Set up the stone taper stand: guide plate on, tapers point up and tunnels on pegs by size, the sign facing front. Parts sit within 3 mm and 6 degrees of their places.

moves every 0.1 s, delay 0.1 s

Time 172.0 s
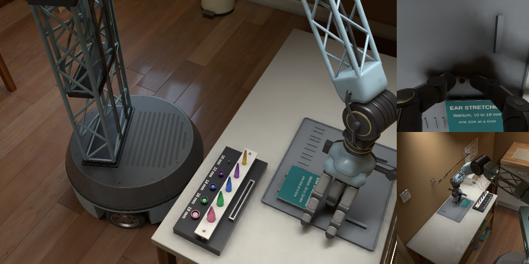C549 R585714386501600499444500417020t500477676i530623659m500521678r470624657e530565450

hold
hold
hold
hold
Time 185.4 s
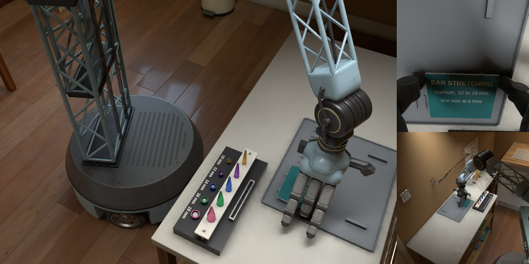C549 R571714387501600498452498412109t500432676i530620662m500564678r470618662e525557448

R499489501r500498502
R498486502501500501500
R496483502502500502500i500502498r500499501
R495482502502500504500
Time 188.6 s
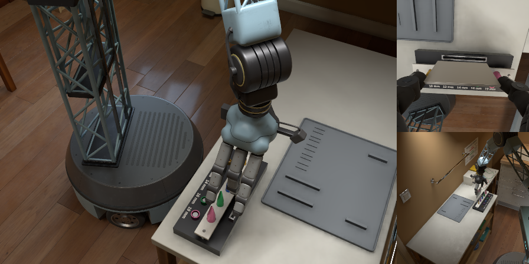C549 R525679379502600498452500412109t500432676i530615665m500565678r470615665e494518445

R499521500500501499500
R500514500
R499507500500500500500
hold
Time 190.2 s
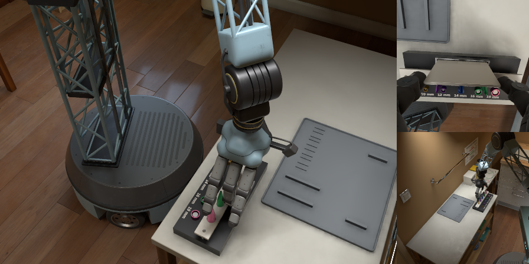C549 R524690379502600497453498412109t500432676i530615665m500565678r470615665e496525442

R501504500
R501504500
R502504499
R502504499
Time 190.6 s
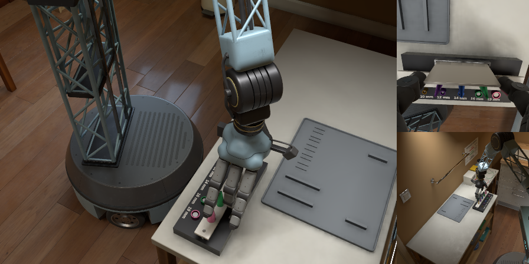C549 R524692379502600497453498412109t500432676i530615665m500565678r470615665e496526441

R501503500
hold
hold
hold
Rt500501500i500502498m500498500
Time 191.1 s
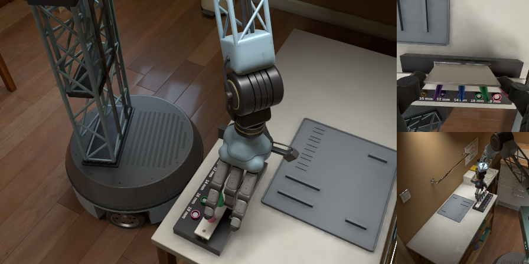C549 R525693379502600497453498412109t500432676i530615665m500565678r470615665e497528440

R500499500t500501500i500501500m500501500
R500498500t500499500
Ri500502499m500501500
R500498500t500498500i500501500m500501500
R500498501t500498500i500499501m500502500
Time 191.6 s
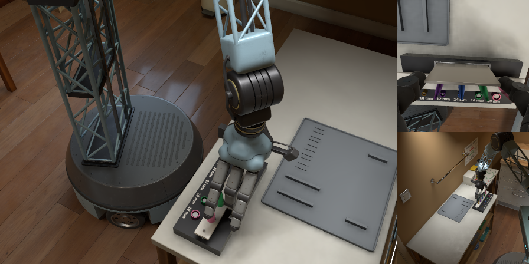C549 R525692379502600497453498412111t500431676i530616665m500566678r470615665e497527441

R499493501t500495500i500501500m500505500
R498488502499500500500t500493500i500505496m500507500r500505496
R495480504498500499500i500507494r500507494
R493476509497500498500i500506495r500507494
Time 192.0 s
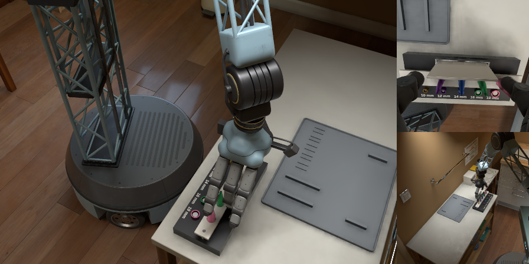C549 R524689380502600496453497412122t500427676i530616664m500571678r470617663e496525442

R489475515493500496500t500499500r500505496
R487477521489500494500i500505496r500503497
R484477526486500493500i500505496
R482476528484500492500i500504496r500501499
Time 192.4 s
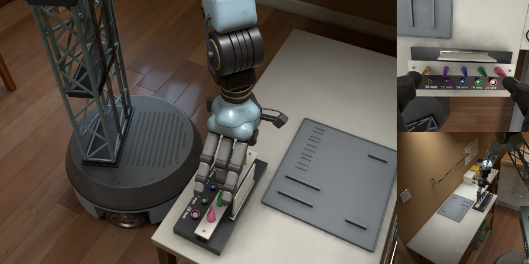C549 R520679386509598484453490413125t500425676i530621660m500573678r470623658e491512448

R484479526486500493500
R487483522489500494500i500503497
R492488515492500496500i500503497
R494492509495500497500
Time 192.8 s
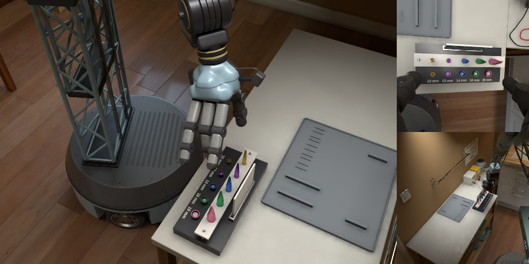C549 R514670396518592466451478416125t500425676i530621660m500573678r470625657e481499455

R498496505
hold
R500501500500500500500i500503497
hold
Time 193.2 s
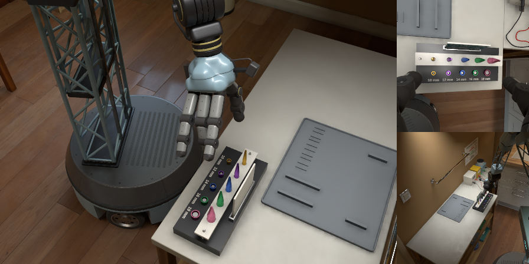C549 R513669397520591463451476416125t500424676i530620661m500573678r470625657e478497456

R499500500
Ri500503497
hold
Ri500503497
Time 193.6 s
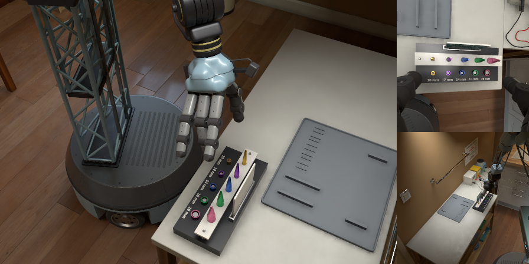C549 R513669397520591463451476416125t500424676i530619662m500573678r470625657e478497456

Ri500506494
hold
hold
hold
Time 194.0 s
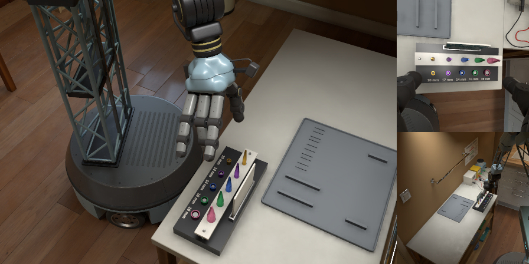C549 R513669397520591463451476416125t500424676i530618662m500573678r470625657e478497456

hold
hold
hold
hold
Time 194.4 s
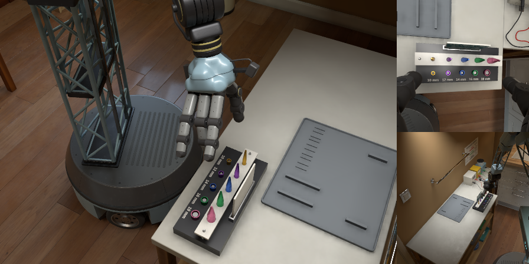C549 R513669397520591463451476416125t500424676i530619662m500573678r470625657e478497456

done
